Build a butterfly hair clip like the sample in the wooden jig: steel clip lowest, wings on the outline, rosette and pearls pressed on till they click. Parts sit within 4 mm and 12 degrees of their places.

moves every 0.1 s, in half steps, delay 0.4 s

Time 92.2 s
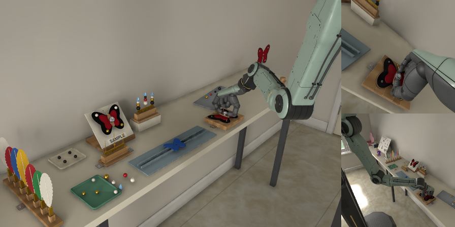C526 R568662580500600500426501568014t522533628i523579631m508552584r487549576e600600478

R500498500
hold
hold
Rt500503501i500497500
Rt500505500i500495500
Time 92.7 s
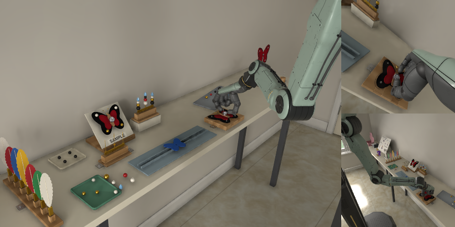C526 R568659580500600500426500568014t522533628i523580631m508552589r487548580e600600477

Rt500504500i500495500
Ri500495500
Rt500501500i501495500
Rt500501500i501495500
Rt500502500i501495500
Rt500503500i500495500
Rt500501500i500498500
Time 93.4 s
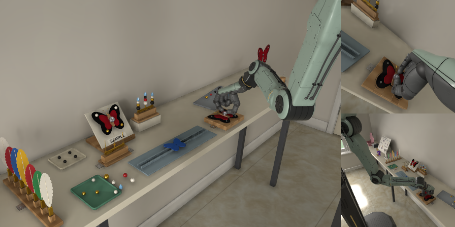C526 R568659580500600500426500568006t522538629i524573631m508552589r487548580e600600477

Rt501503498i501496497m500500499r500500499
R500504500m500500498r500500498
R500508500t501504498i501496498m500500497r500500497
R500510500m500500497r500500497
R500514497t500502500
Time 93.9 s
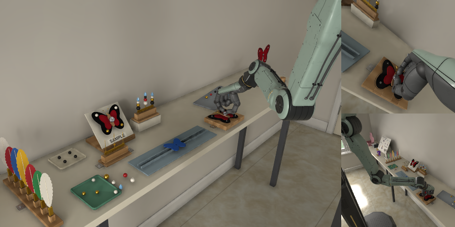C526 R568659580500600500426500568002t522539629i524569632m508552589r487548580e600600477

R500520497
R502524496
R504526495
R504530495
R504534495
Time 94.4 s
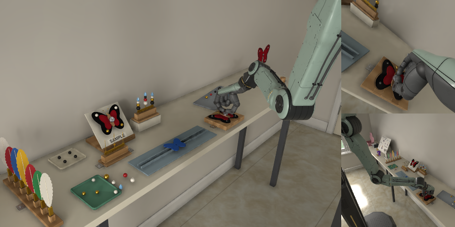C526 R568660581499600501426499568000t523543626i526566629m508552585r487548576e600600478

hold
hold
R500498490
R496466483t500499503i499500502
R478454464t500497502i499503501m500500502r500500502
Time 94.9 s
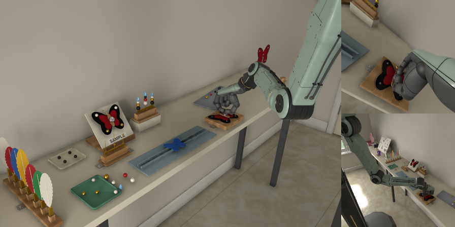C526 R568661581499600501426499568000t523543625i526566628m508552585r487548576e600600478

R458458444t500496501i499508501m500500503r500500504
R444478424t500497501i499507501
R435492418m500500503
R431500416
R434500417
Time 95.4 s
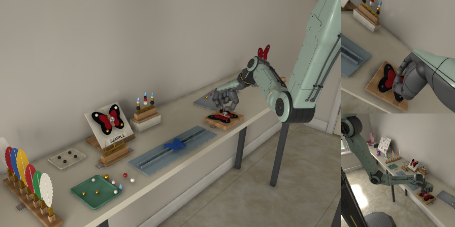C526 R565654576500600500426500568000t523542628i525568630m508552586r487548577e600601474

R436500416
R435500414
R433500415
R434500417
R434502417
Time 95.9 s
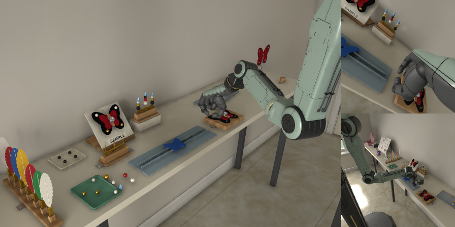C526 R547652553500600501427500568005t523539628i524574631m508552590r487548580e599604456

R434502417
R433500415
R433500415
R434500417
R434502417
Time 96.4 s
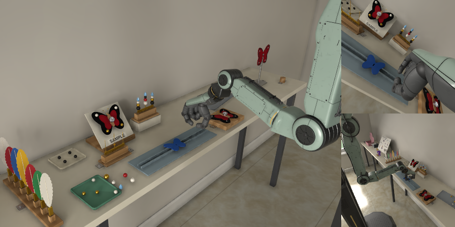C526 R528652530500600501427500568005t523539628i524574631m508552590r487548580e604604444

R434502417
R434500417
R433500415
R433500415
R434500417
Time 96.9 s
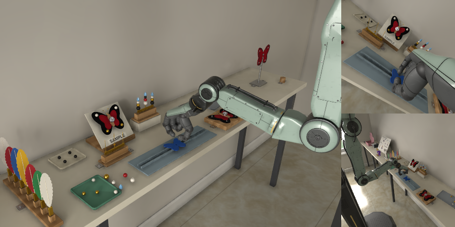C526 R509652507500600501427499568005t523539628i524574631m508552590r487548580e608604444

R434500417
R433500415
R433500415
R434500417
R435504418
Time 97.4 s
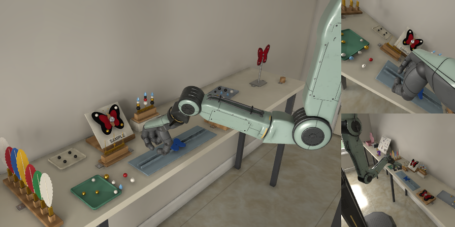C526 R491652483500600501427499568005t523539628i524574631m508552590r487548580e601605448

R440510425
R450516435
R464526452
R477532470
R488530486
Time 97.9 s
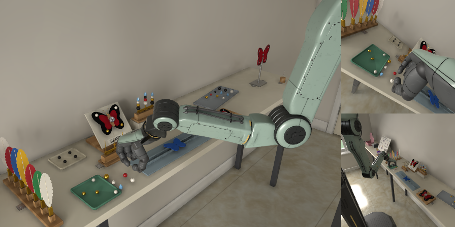C526 R472653460500600501427499568005t523539628i524574631m508552590r487548580e585603447

R497524495
R500512500
R501504502
hold
hold
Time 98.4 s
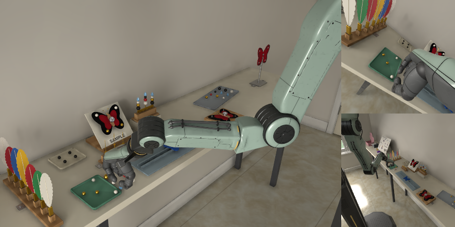C526 R465660451500600501426500568005t523539628i524574631m508552590r487548580e576601444

R493510500
R488522501499500498500
R488526501
R491526501
R496522501
R498516501
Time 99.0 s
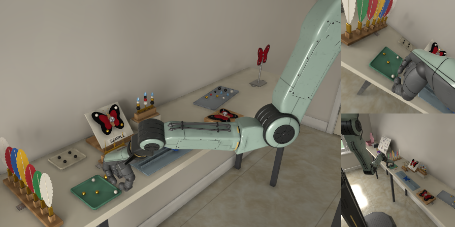C526 R464662451500600500426499568005t523539628i524574631m508552590r487548580e575601444

hold
Rt500500501
hold
hold
Rt500501501i500498500
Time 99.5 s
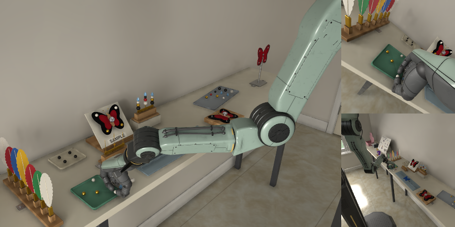C526 R462668451501600500426501568005t523539628i524574631m508552590r487548580e572600444

Rt500504501i501495500
Rt500504500i501495500
R500504500t500504500i500495500
Rt500503500i500495500
Ri500495500
Rt500499500i500499499
Rt501501499i501498498m500500497r500500497
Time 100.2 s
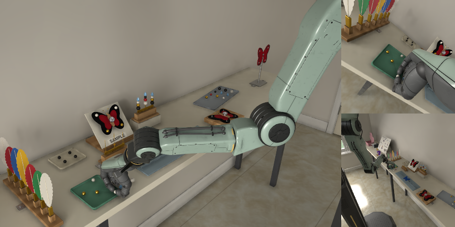C526 R462668451500600500426500568000t522541629i525570631m508552590r487548580e572600444

Rm500499496r500500496
Rt501503500i501497499
Ri500497499m500500496r500500497
Rr500501497
Rt501503499m500500497
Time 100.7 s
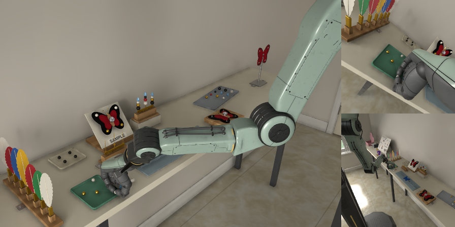C526 R462668451500600500426500568000t522542628i525566631m508552589r487548579e572600444

R501502502m500501497r500501498
R501492502
R501480502
R503456505
R510440515
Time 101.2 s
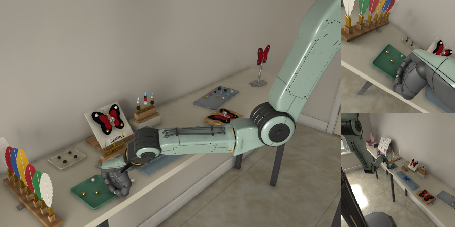C526 R462668451500600500426500568000t522542628i525566631m508552583r487549573e572600444

R523438533
R536448551500498500500
R548466569
R560484582500498500500
R564496587
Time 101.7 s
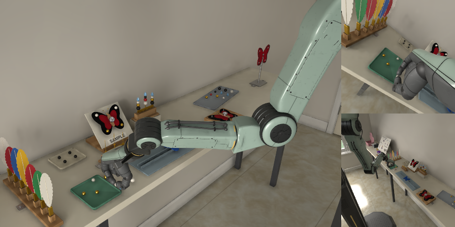C526 R463660453500600500426500568000t522542629i525566631m508553581r487550572e574601445

R564500587502498499500
R564500587502496499500
R562500588
R564500587502498499500
R564502587
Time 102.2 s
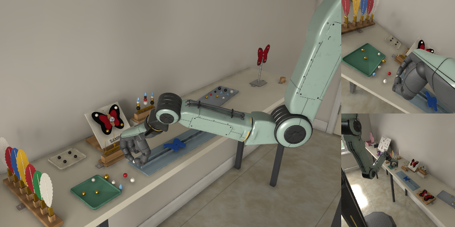C526 R477651472499600499425500566000t522542629i525566631m508553581r487550572e589604449

R564500587500498500500
R562500588500498500500
R562500588502498499500
R564502587502498499500
R564500587502498499500
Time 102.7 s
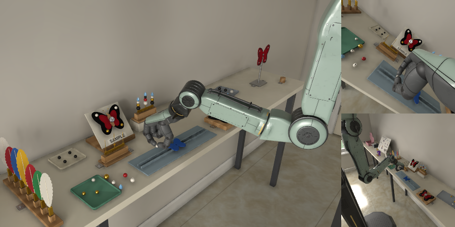C526 R495652496500600500423500564000t522542629i525566631m508553581r487550572e601605448

R562500588502498499500
R562500588502498499500
R564500587502498499500
R562500588502498499500
R563500586
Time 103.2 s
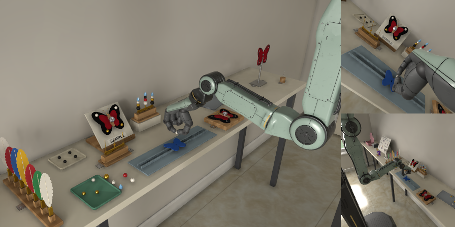C526 R513651520500600499422500562000t522542629i525566631m508553581r487550572e602605447

R562500588502498499500
R564500587
R564500587502498499500
R561500587500498497500
R562498588500498497500
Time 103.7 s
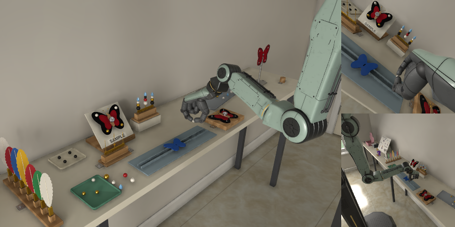C526 R529652542499600499420500560000t522542629i525566631m508553581r487550572e598604455

R564498587502498499500
R563500586502496499500
R560502585
R556506580500498500500
R551512569
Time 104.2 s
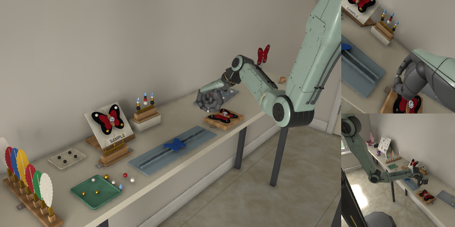C526 R548652568500600499419500558000t522542629i525566631m508553581r487550572e596601472

R540520553
R528526537502500499500
R513526518
R503522505
R500514500
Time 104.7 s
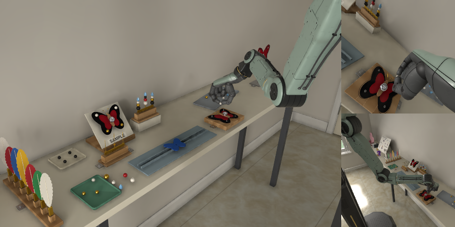C526 R563653589500600499417500556000t522542629i525566631m508553581r487550572e599594492

hold
hold
hold
R500504500
R502508499502500499500
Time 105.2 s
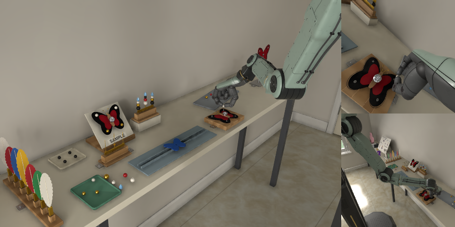C526 R568659595500600499417500556000t522542629i525566631m508553581r487550572e600591498

R502508499
R500506497
R499506498
R500508500
R500510500
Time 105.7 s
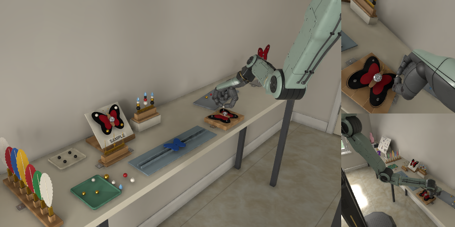C526 R569660595501600500417500556000t522542629i525566631m508553581r487550572e600592497

R500510500
R500508500
hold
hold
hold
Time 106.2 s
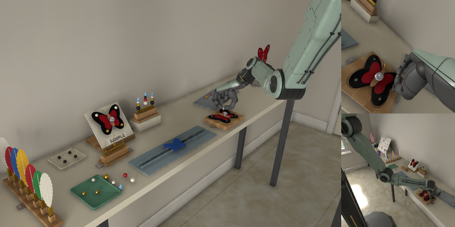C526 R569663595501600500417500556000t522542629i525566631m508553581r487550572e600592497

Rt499503499
Rt499502499i500498499
Rt501500500i500499500
Rt501499500i500501500
hold
Rt500498500i500502500
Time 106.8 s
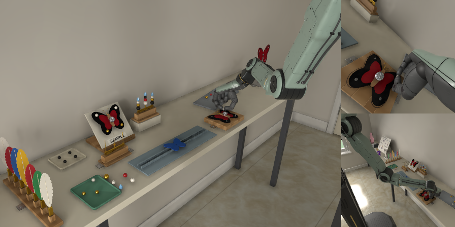C526 R569663595501600500417500556000t522542628i525566631m508553581r487550572e600591498

Ri500502500
Rt500497500i500503500
Rt500498500i499504500m500500502r500499502
Rt500500501m500499505r500499504
Rt500502501m500499506r500499505
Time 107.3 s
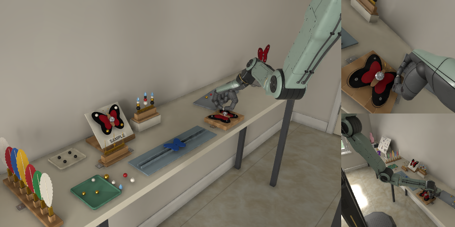C526 R569663595501600500417500556001t522540628i525568631m508553581r487550572e600591498

R500496500t500502500m500500503r500500505
R500488500m500500503r500500503
R500486500r500500502
R503492500m499500502
R502498499498500501500
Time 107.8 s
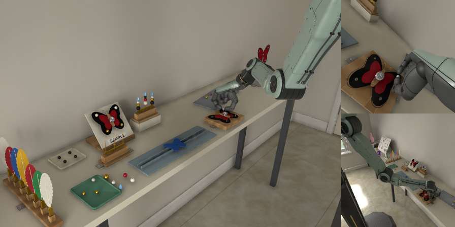C526 R569663595501600500417500556003t522540629i524572631m508552586r487549577e600591498

Rm500501501
hold
R500500500
hold
Rt500503500i501496500
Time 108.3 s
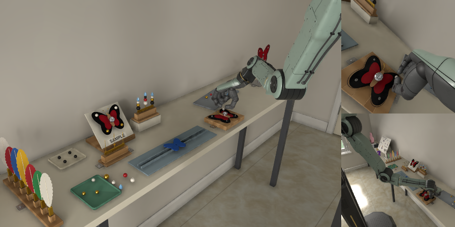C526 R569661595500600500417500556003t522540629i524572631m508552589r487549580e600592497

Rt500505500i501494500
hold
Rt500504500i501494499
Rt500503500
Rt500503500i500497500
R500502500t500504500
R500508500t500501499i500498499
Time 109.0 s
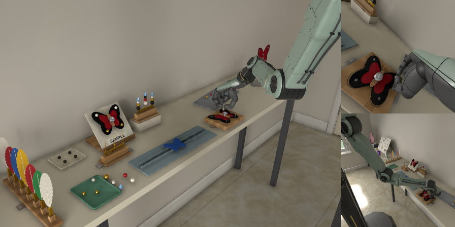C526 R569661595500600500417500556000t522544629i525567631m508553589r487549580e600591498

R502514499t501506496i501493496m500500498r500500498
R502518499t502512493i503488493m500499496r500500496
R500522500500500500500t502514492i503486492
R500524500t502514494i502488494m500500496r500500496
R499528498m500500496r500500497
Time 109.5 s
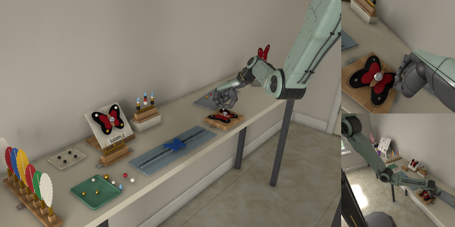C526 R569661595500600500417500556000t522547629i525564631m508553589r487549580e600591498

R499534498m500500496r500500497
R498536497m500500496r500501497
Rm500500496r500501497
Rm500500496r500501497
Rm500501497r500501497
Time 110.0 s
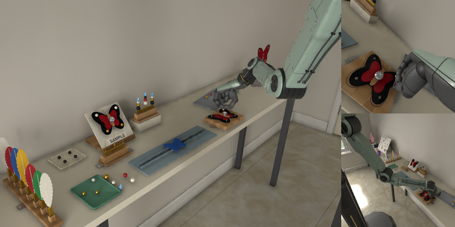C526 R569662596499600501417499556000t523548627i527561628m508552583r487549574e600591498

Rm500501498
R498520494t502512496i501490496m500501500
R495484493t501505498i500498499m500499505r500499504
R487456485t500495501i498508502m500501508r500498509
R473442468t500491501i498512502m500501507r500498510
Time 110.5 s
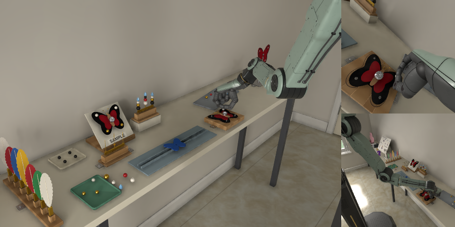C526 R569662596499600501417498556000t523547626i527561628m508553577r487550569e600591498

R457456445m500500507
R441476429r500500503
R430492422498498501500i500502500m499499504
R429500420
R431500419m500500501
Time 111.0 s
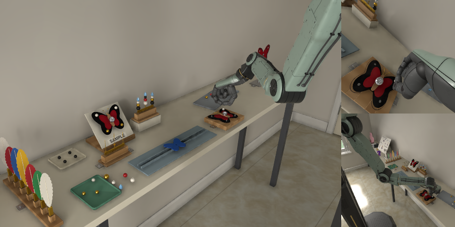C526 R567657594500600500417500556000t523546627i525565629m508553583r487549575e599594493

R431500419500498500500
R431500419
R430500422
R432500423498498501500
R432500421
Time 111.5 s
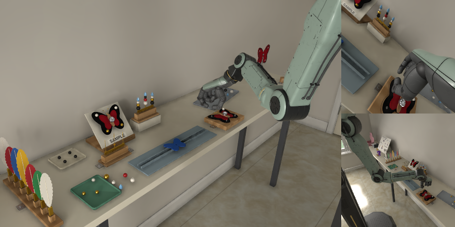C526 R548652572500600500417500556005t522539628i524574631m508552590r487548579e596601475

R431500419
R431500419
R430500422498498501500
R432502423
R430500422500498503500
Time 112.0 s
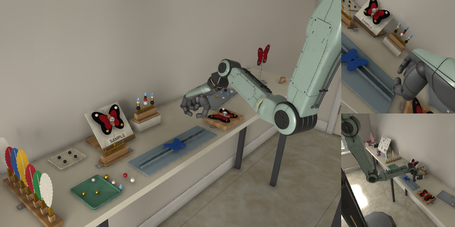C526 R529652550500600500416500554005t522539628i524574631m508552590r487548579e595603461

R432500421
R434500419500498500500
R432500421
R430500422498498501500
R430500422
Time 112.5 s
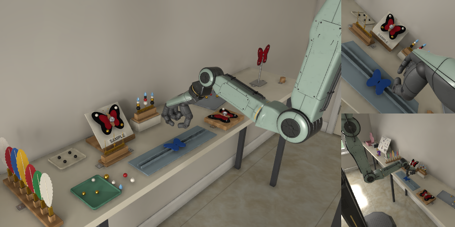C526 R509652528500600500415500553005t522539628i524574631m508552590r487548579e596604454

R432500421
R432500421
R430500422498498501500
R432500421
R432500421
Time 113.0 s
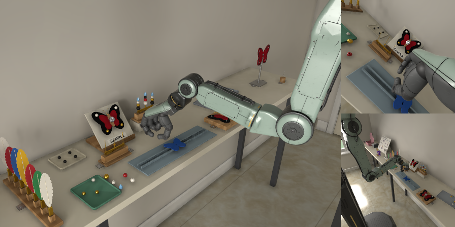C526 R490652506500600500415500553005t522539628i524574631m508552590r487548579e593604453

R430500422498498501500
R430498422
R432498421501498502500
R432500421
R432502421498498501500
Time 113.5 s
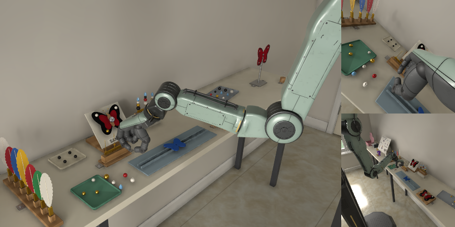C526 R471652484500600500415500552005t522539628i524574631m508552590r487548579e582603452

R436504426
R442512435
R453522447500498500500
R468530461
R482532478
